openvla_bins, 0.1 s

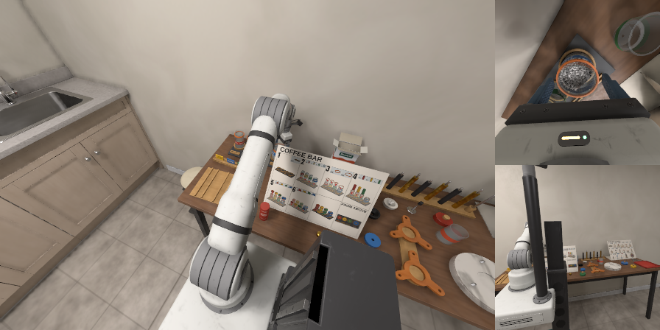R 186 -102 999, 0 68 74, 37 69 -63, 93. Base. Head -66 47. Camera 757, 0 -68 -73

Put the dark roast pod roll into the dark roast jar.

128 122 121 128 128 128 217 128 128 128 128 128
